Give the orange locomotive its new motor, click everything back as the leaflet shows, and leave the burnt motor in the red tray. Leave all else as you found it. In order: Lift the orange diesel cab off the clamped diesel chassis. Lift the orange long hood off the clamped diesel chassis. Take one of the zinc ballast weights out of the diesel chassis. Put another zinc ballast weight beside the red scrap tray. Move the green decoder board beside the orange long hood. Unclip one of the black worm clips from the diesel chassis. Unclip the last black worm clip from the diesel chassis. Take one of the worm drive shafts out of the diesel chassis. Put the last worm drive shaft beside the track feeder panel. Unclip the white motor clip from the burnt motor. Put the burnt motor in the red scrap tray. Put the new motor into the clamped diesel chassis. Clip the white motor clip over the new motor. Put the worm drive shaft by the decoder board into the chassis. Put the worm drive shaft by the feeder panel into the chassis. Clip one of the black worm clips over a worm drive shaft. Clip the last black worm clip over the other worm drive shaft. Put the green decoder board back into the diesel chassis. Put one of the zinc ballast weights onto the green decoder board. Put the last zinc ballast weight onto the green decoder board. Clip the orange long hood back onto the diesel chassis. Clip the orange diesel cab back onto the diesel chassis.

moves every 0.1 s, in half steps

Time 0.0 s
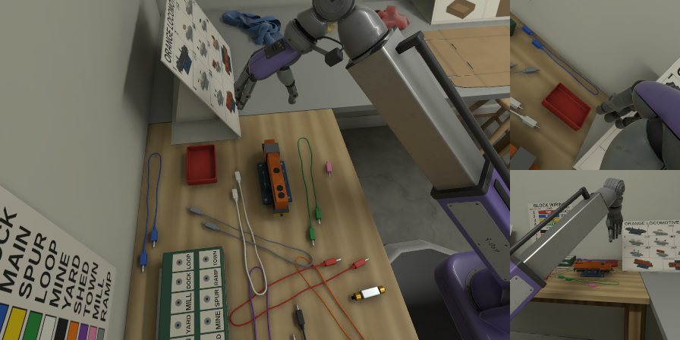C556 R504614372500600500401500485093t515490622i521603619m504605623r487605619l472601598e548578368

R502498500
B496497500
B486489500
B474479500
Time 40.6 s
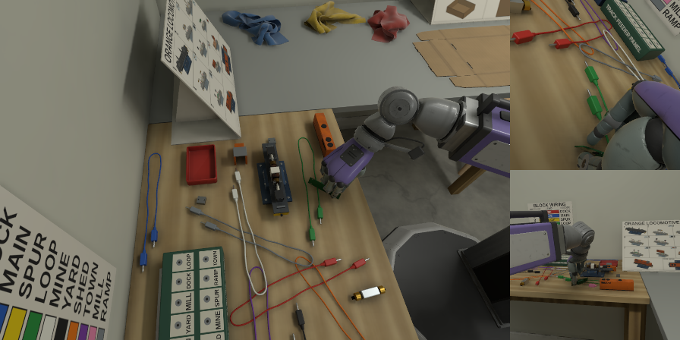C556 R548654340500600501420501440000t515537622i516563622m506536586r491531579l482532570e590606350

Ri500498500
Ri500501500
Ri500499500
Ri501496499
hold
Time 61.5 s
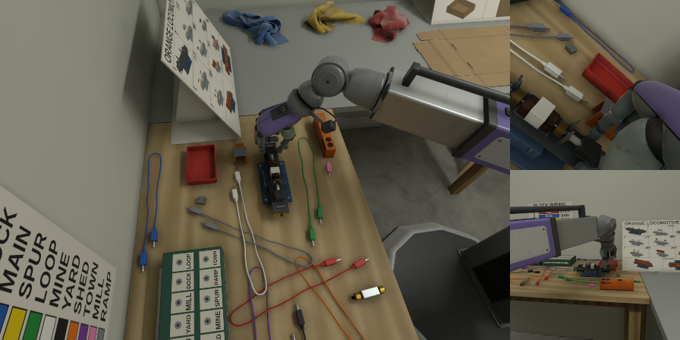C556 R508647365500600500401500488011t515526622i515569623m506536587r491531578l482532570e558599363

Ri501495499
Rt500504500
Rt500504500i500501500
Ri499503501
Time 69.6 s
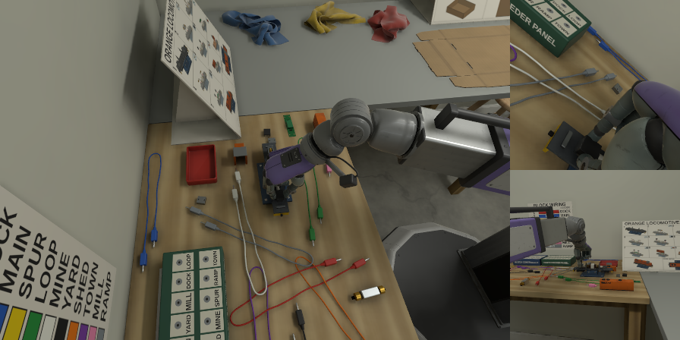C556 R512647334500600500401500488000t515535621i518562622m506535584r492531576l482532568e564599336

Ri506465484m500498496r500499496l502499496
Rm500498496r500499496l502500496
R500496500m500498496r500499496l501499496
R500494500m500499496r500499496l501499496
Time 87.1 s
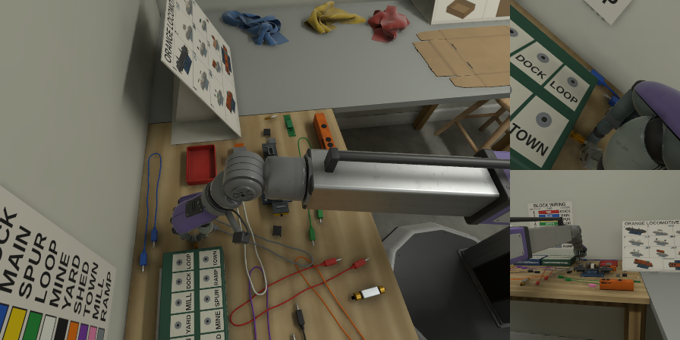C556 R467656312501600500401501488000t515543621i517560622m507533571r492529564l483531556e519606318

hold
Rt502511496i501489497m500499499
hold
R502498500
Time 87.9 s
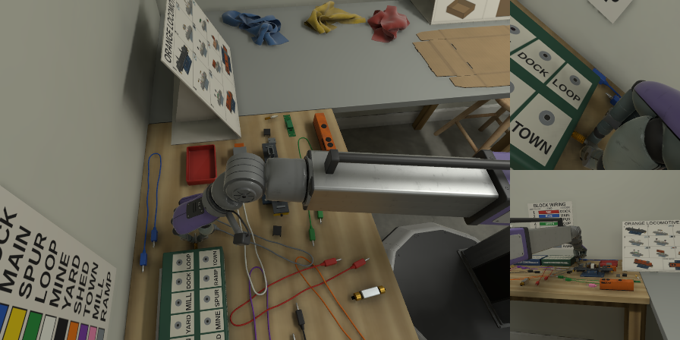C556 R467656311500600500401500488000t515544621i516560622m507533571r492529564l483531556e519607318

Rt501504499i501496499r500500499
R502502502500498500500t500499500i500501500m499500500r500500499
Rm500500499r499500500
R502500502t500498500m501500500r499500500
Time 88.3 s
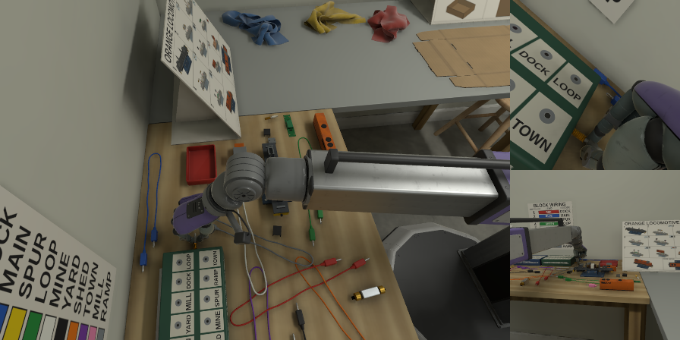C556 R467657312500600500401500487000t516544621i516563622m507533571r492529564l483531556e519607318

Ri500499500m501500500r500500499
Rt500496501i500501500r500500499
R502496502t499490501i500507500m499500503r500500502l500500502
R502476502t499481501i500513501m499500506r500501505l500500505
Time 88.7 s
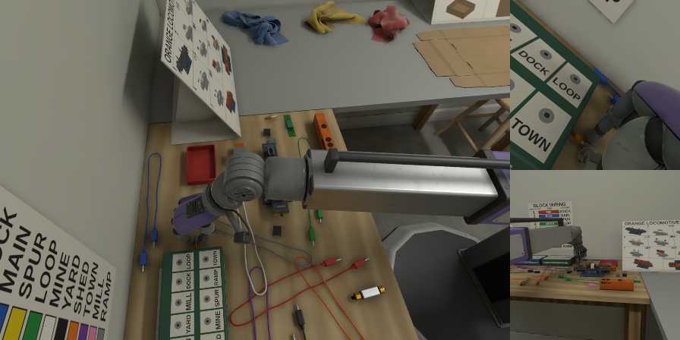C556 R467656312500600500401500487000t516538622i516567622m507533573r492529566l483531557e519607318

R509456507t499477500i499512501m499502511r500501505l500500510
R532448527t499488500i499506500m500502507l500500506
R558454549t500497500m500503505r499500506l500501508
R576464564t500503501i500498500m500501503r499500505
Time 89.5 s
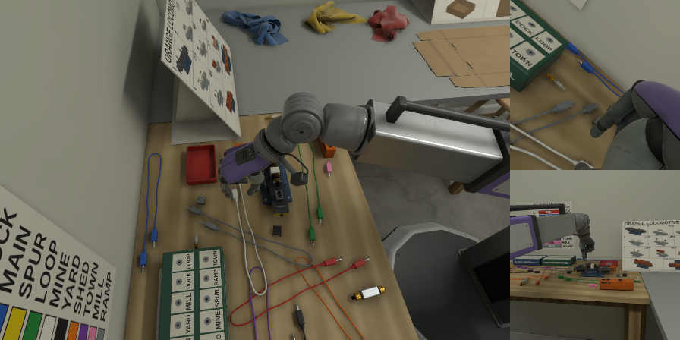C556 R492641334499600500401499488014t515525622i515572623m507536584r492531578l482532570e542595335

R580474570m500500502
R582476571
R578480566m500500501
R554508548
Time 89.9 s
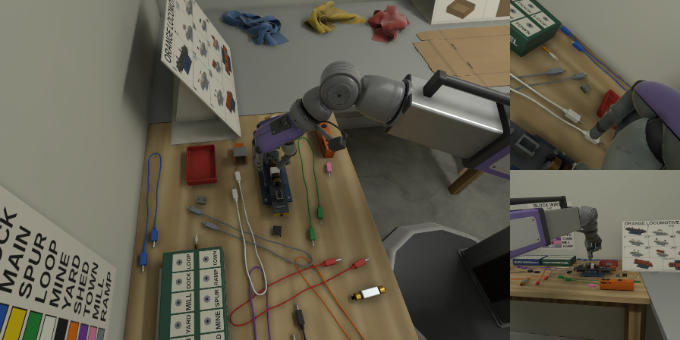C556 R508637347499600500401499488013t515525622i515571623m507536586r492531578l482532570e558591347

R528540524
R509546509
R502534502
R500518500
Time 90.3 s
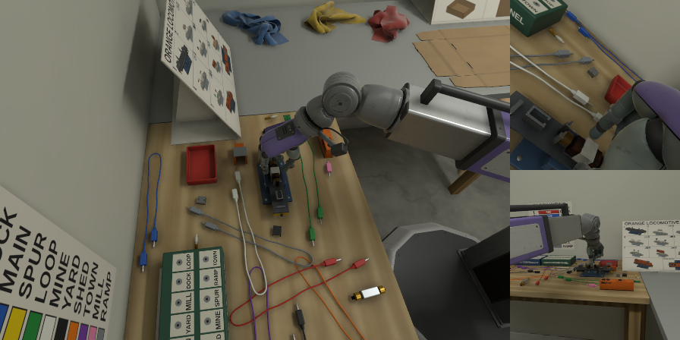C556 R510646349500600500401500488013t515526622i515571623m507536586r492531578l482532570e561598349

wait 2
R502498500
Rt500501500i500499500
Rt500504500i500496500
Ri500496500
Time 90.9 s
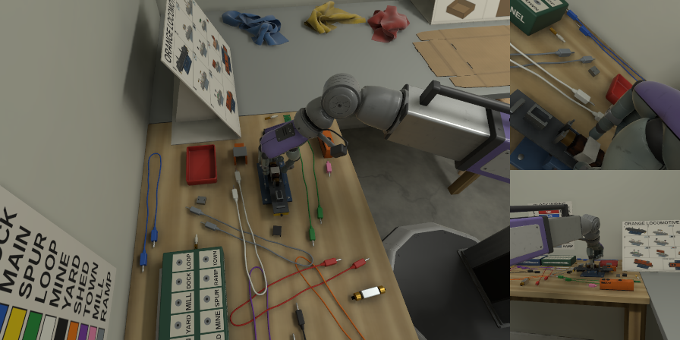C556 R510646349500600500401500488010t515528622i515568623m507536586r492531578l482532570e561598349

Rt500504500i500495499
Rt500504500i500495499
hold
Rt500504500i500505500
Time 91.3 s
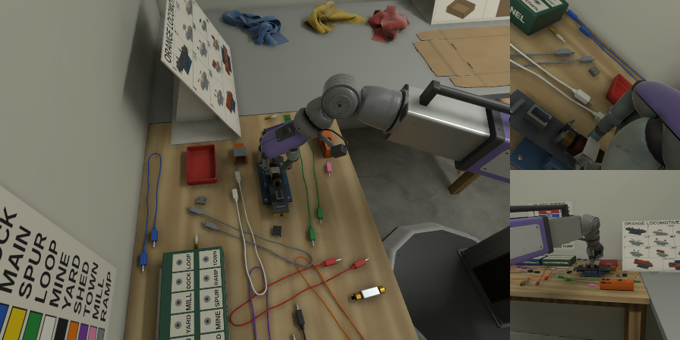C556 R510646349500600500401500488004t515531622i515565622m507536586r492531578l482532570e561598349

Rt501506498i501499500
Rt502521491i503482495m500499497r500499497l501500498
Rt505533482i506466487m500498496r500499496l502499496
Rt505536479i506464484m500498496r500499496
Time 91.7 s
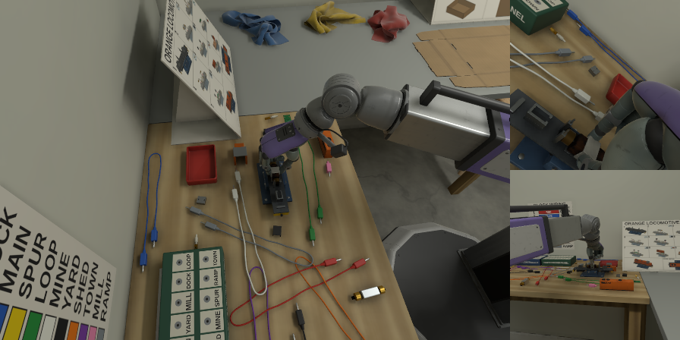C556 R510646349500600500401500488000t515534621i516563622m507535584r492530575l482531567e561598349

Rm500498496r500499496l502499496
Rm500498496r500499496l501499496
R500496500m500499496r500499496
R500494500m500499496r500499496l501500496
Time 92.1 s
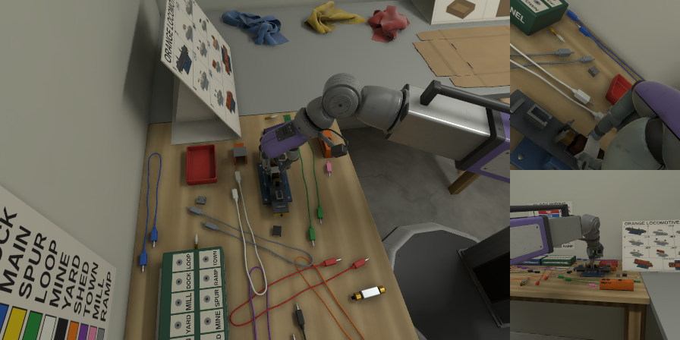C556 R510646349500600500401500488000t515535621i516563622m507533579r492529571l483530563e561598349

R500490500m500499496r500499496l501500496
R500488500m500499496r500499496
R500486500i506464483m500499496r500499496l500500498
R500484500m500499496r500500496l500500498
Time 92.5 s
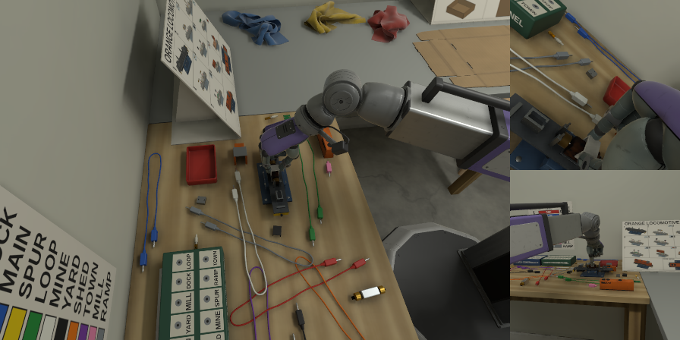C556 R510643349500600500401500488000t515535621i516564622m507532574r492528567l483530558e561597349

R502466500
R500450498t506533480m500500497l500501499
R491444487
R479454470t506533481m500501498r500501498
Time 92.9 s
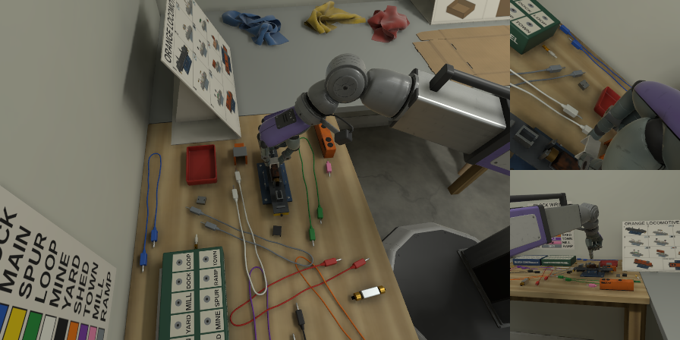C556 R508634347500600500401500488000t515535620i516564622m507532571r492528565l483531557e560589348

R463490445
R450530428
R448556424
R454564434
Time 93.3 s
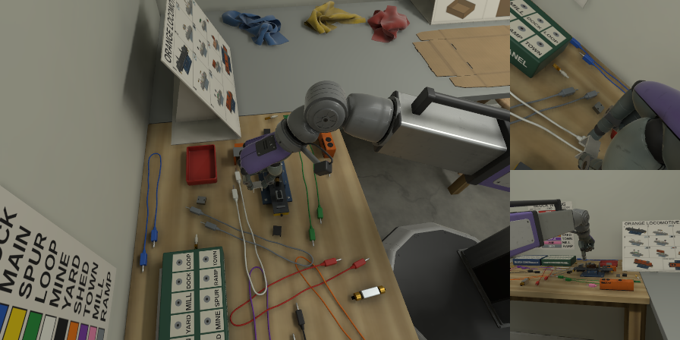C556 R498641333500600500401500488000t515535621i516564622m507532570r492529564l483531557e551592337

R475572460
R493572487
R502556500
R502536502
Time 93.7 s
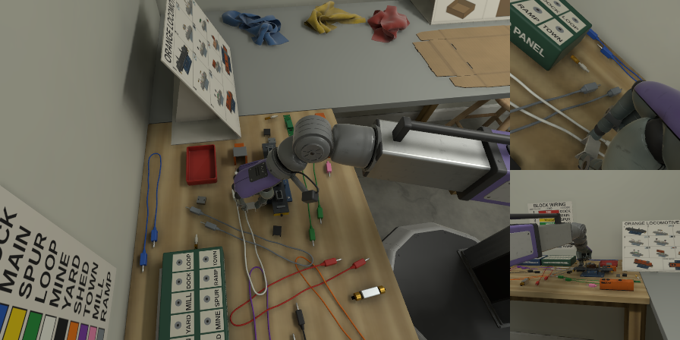C556 R496653330500600500401500488000t515535621i516564622m507532570r492529564l483531557e548604333

R502516502
R502504502
hold
hold
Rt503518492i502480494
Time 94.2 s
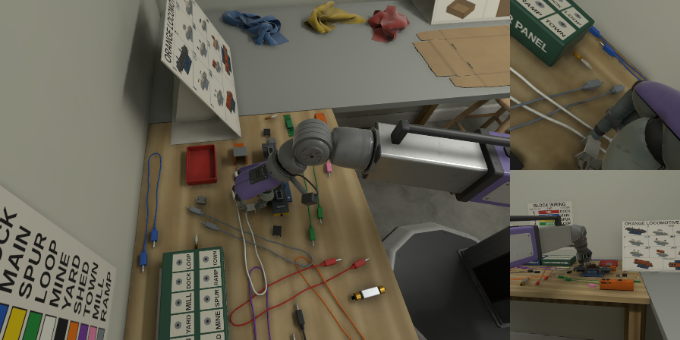C556 R496655330500600500401500488000t515535621i516564622m507532570r492529564l483531557e548606333

R502500500500498500500t500499500i500499500r500500501
Ri500501500r500500501
Rr500500499
Rt500500499i501500500r500500499
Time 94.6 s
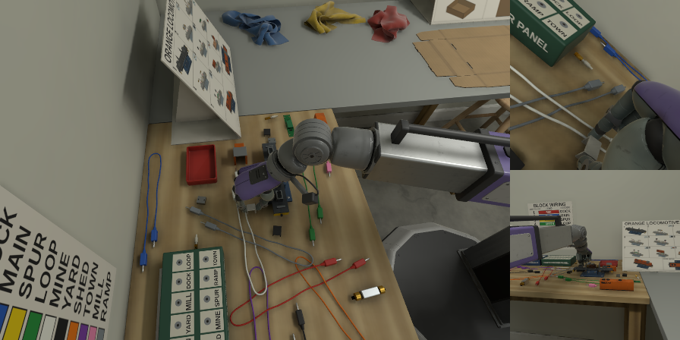C556 R496656330500600500401500487001t514533621i516566623m507532570r492529565l483531557e548606333

R500498500i500501500
Rt500498500i500502500
R502494502i500502500
R502474502
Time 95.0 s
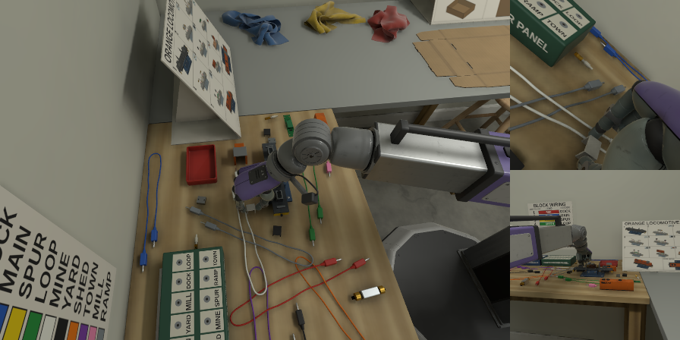C556 R496655330500600500401500487003t514532621i516568623m507532570r492529565l483531557e548606333

R502450502t501496500i500502500m500500505r500500503l500499504
R507430507t501494501i499503500m500500507r499501507l500500504
R514424519m500502512r499501505l499501507
R532436546i499501500l500500505
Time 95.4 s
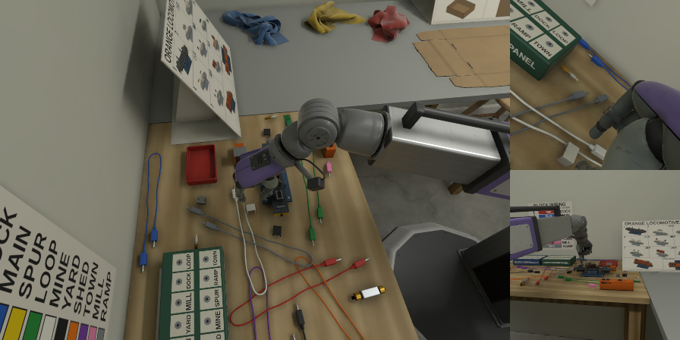C556 R498643331500600500401500487010t515527621i516571623m507533577r492529570l483531561e549595335

R550456572500502500500i499499500m500502505r500501503l500500506
R559476583m500501503r500501503l500500505
R557492578m499501503r500501503l500500505
R536524549r500501503l500501504
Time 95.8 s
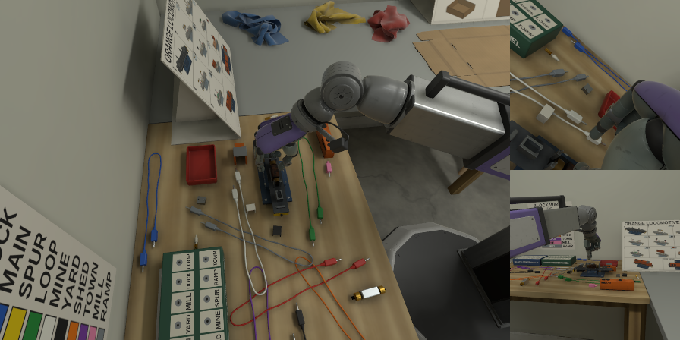C556 R507637345499600500401499488012t515526622i515570623m507534583r492531574l482531566e560591347

R514550519m500501503r500501503
R502552502m500501502
R500536500l500501502
R500518500m500501501
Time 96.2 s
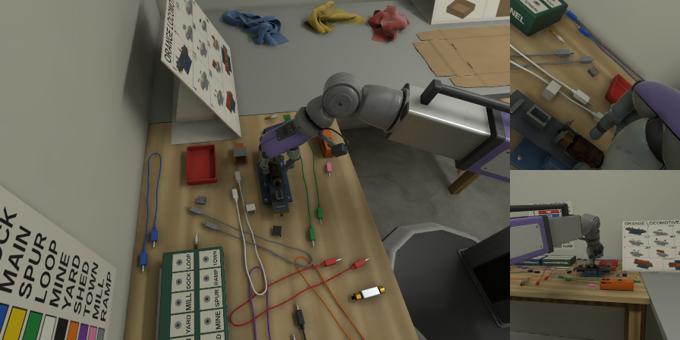C556 R510646350500600500401500488012t515525622i515570623m506536586r492532578l482532570e561599349

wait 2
R502498500
Rt500501500i500501500
Rt500504500i500498500
hold
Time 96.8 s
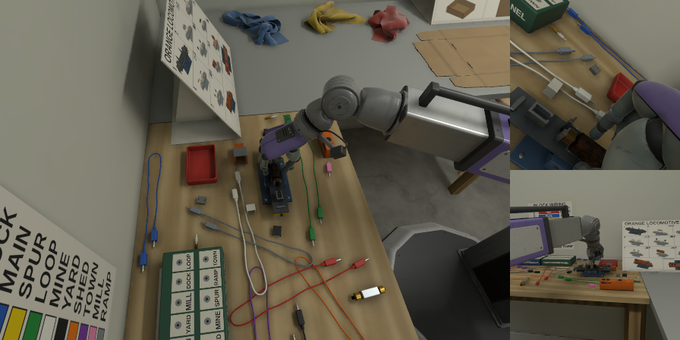C556 R510647350500600500401500488012t515527622i515570623m507536587r492532578l482532570e561599349

Rt500504500
Rt500503500i500498500
Rt500503500i500498500
Rt500503500i500498500
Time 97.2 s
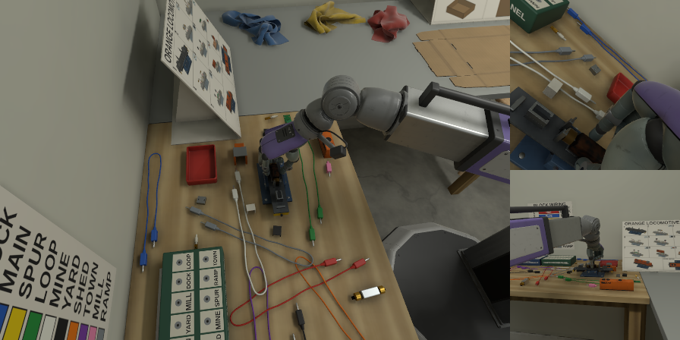C556 R510647350500600500401500488006t515531622i515568623m507536587r492532578l482532570e561599349

Rt500503500i501497500
Rt500503501i501497500
Rt500503500i501496499
Rt499504500i500495499
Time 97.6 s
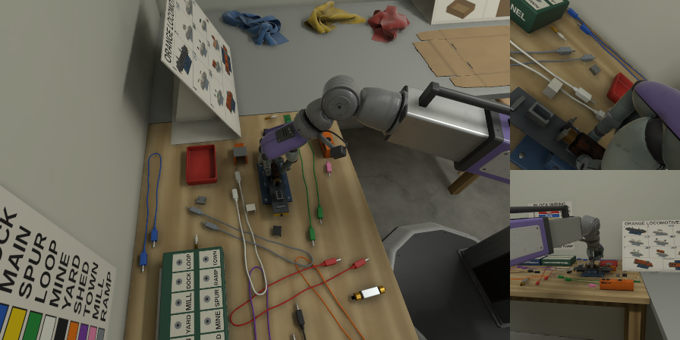C556 R510647350500600500401500488001t515534622i516564622m507536587r492532578l482532570e561599349

Rt499500500i500498500
Rt501505498i500499500m500500499r500499499l501500500
Rt502510496i501494499m500498496r500499496l501500497
Rt502515494i502488497l502499496
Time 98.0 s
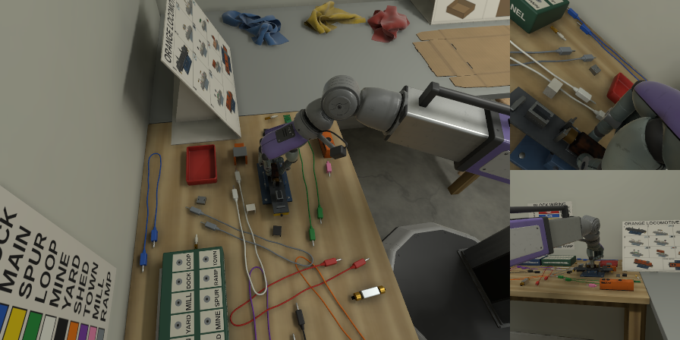C556 R510647349500600500401500488000t515535622i516563622m507536587r492532578l482532570e561599349

R502492500t501513495i502487497m500498496r500499496
R502484500t501515495i502485496m500498496r500499496l502499496
R500468500m500498496r500499496l501499496
R498454502m500499496r500499496l501499496
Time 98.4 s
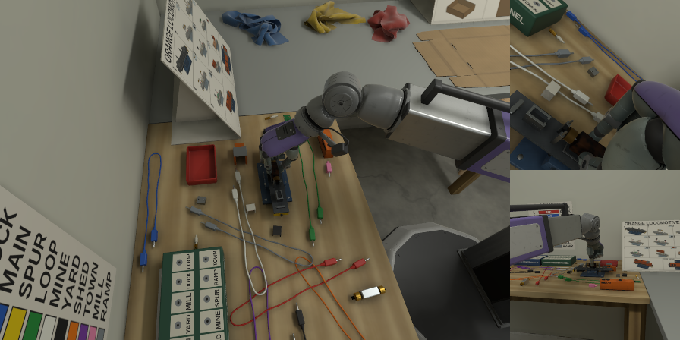C556 R510644349500600500401500488000t515537622i516563622m507533581r492530572l483531564e561597349

R482448505m500499496r500499496l501499496
R461452511m500499496r500499496l501500497
R431472518m500499496r500499496l501500497
R411496521m500499496r500499496
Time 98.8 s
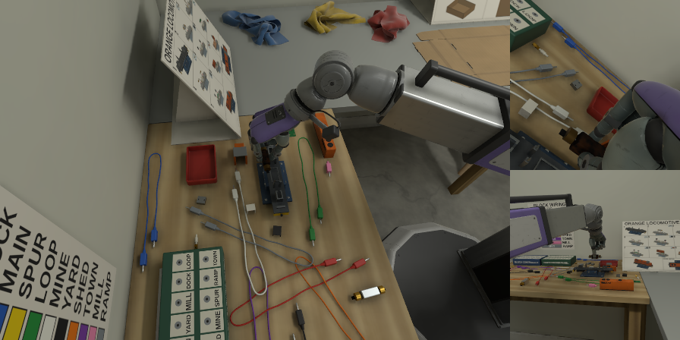C556 R502635352500600500401500488000t515537622i516562622m507532576r492529568l483530560e553589351

R402508524m500499496r500500496l500501498
R400510526
R402510526m500500497r499500497l500501499
R404510526
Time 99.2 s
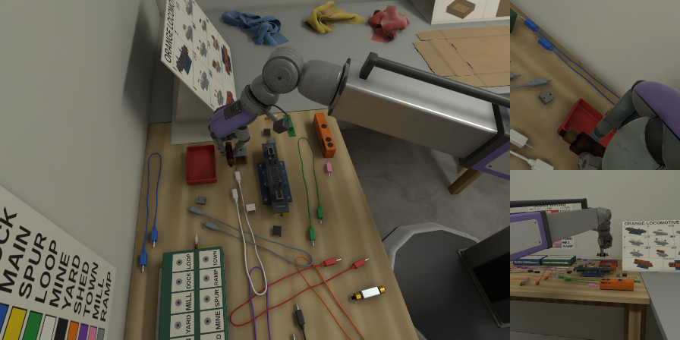C556 R481638357501600500401501488000t515537622i516562622m507531572r492529565l483531557e532590357

R410512524
R421518521m500501498r500500498
R451524514
R480528506
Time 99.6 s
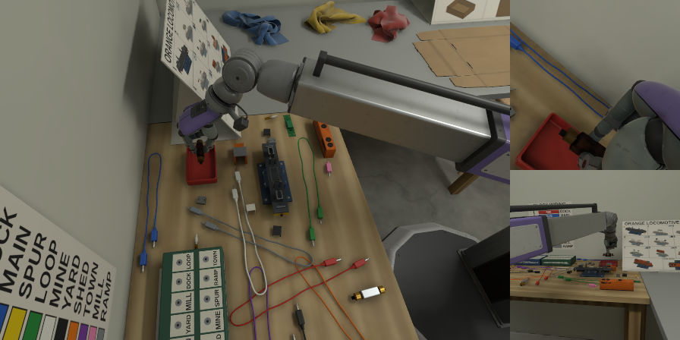C556 R466641361501600500401501488000t515537622i516562622m507532570r492529564l483531557e516594361

R498518502
R502506500
hold
hold
hold
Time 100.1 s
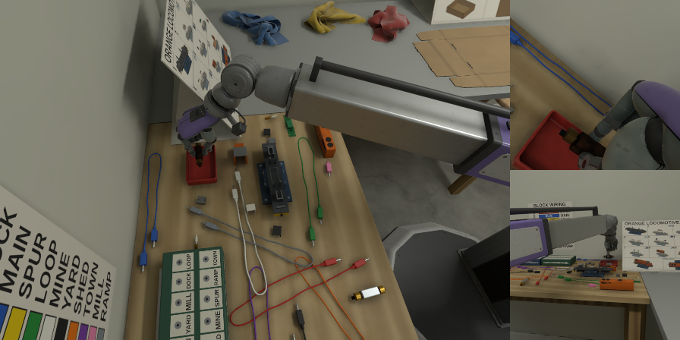C556 R464644361500600500401500488000t515537622i516562622m507533570r492529564l483531557e516596361

R500514502
R500530502
R500538502
R502534500
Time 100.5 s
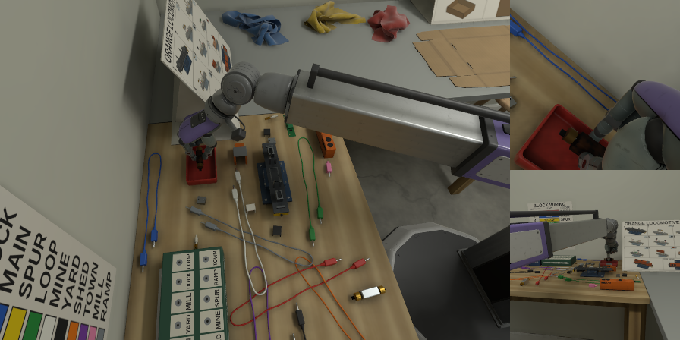C556 R464649361500600500401500488000t515537622i516562622m507533570r492529564l483531557e515601361

R502528500
R502520500
hold
R502500500
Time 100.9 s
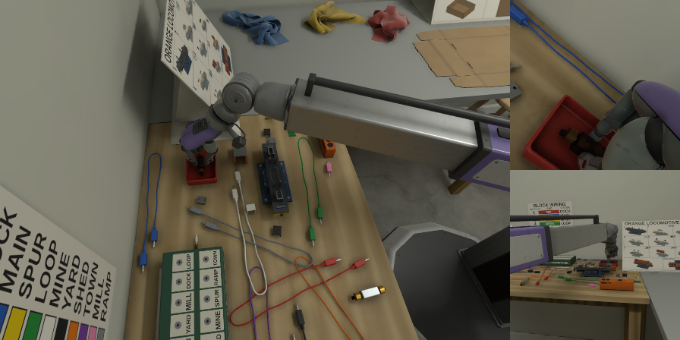C556 R464655361500600500401500488000t515537622i516562622m507533570r492529564l483531557e515605361

hold
hold
Rt501507498i501493499r500500499
R502498500500498500500t501500500i500501500r500500501
Rt500499500r499500500
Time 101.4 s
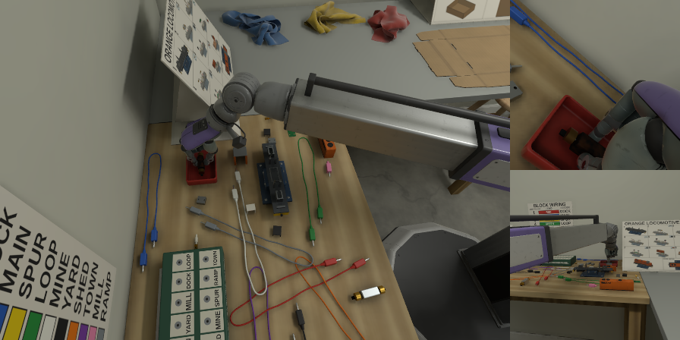C556 R464655361500600500401500487000t515536622i516563622m507533570r492529564l483531557e515605361

Ri500501500r500500499
Rt500500499i500501500r500500499
Rt500499499
Rt500495499i499505500m500500501r500500501l500500501
R502494500t500490500i499507500m500500503r500500503l500500502
R502474500t500492500m500502511r499502509l500500509
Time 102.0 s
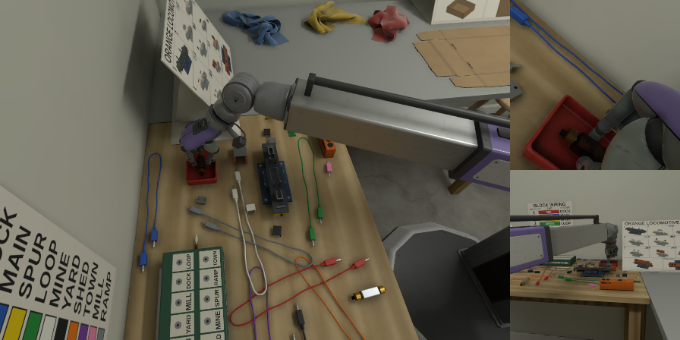C556 R464655361500600500401500487005t515530621i515568623m507533571r492529566l483531557e515605361

R502450500t500496501i500502500m500501507l500500506
R508430495500502500500i500499500m500502510r499501506l500501509
R515428487500506500500m499502507r500501504
R537448467500518500500m499502507r500501503l500501506
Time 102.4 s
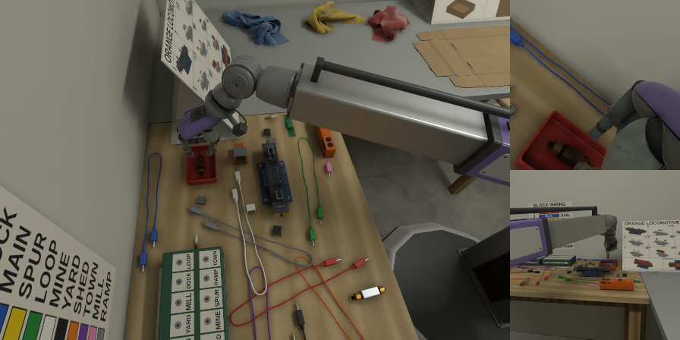C556 R465644360500600500401500488011t515526622i515570623m507534581r491530574l482531566e517594360

R560476449500528500500m500501503r500501503l500501502
R575490436500534500500m500501502l500501502
R579496431500536500500l500501502
R579496431500536500500m500501501
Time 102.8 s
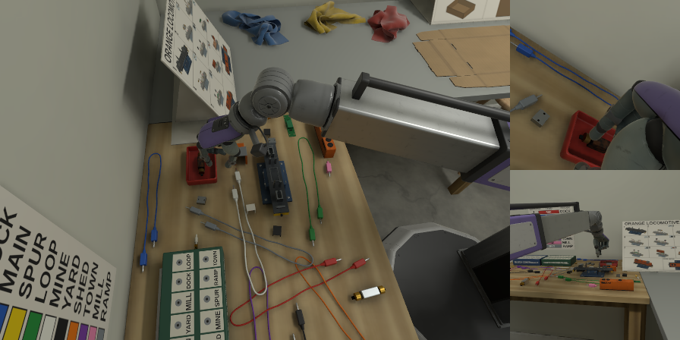C556 R477639349500600500400500509011t515526622i515569623m506536586r491531578l482532569e532592343

R577496431500536498500
R579496431500538498500
R577496431500538498500
R579496431500536500500
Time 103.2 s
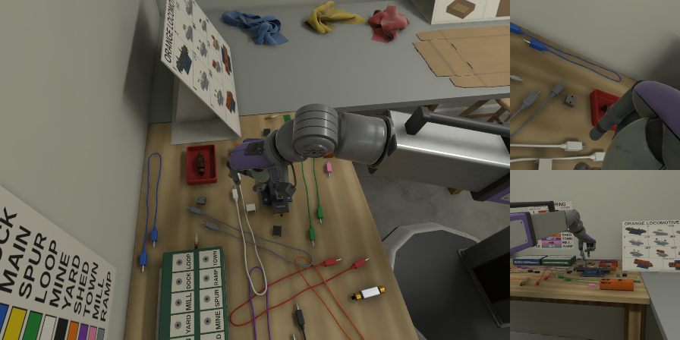C556 R493639335500600500406500535012t515526622i515569623m506536586r491532579l482532570e548592324

R577496433500536498500
R577498431500536498500
R577498431500536498500
R577498431500536498500
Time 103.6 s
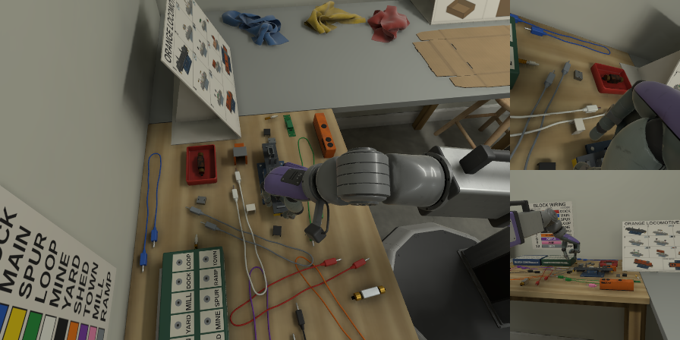C556 R512638319499600500421499561012t515526622i515569623m506536586r491532579l482532570e561592306

R577496431500536498500
R577496431500538498500
R577496431500538498500
R577498431500536498500
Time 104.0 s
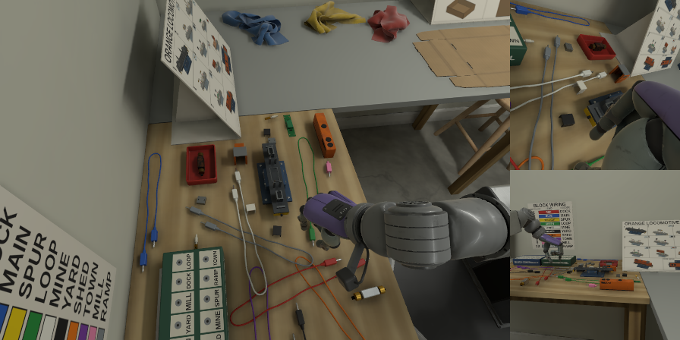C556 R528638304498600500440499580012t515526622i515569623m506536586r491532579l482532570e572592290

R577498431500536496500
R575498434500536496500
R577496431500536496500
R577496433500536498500
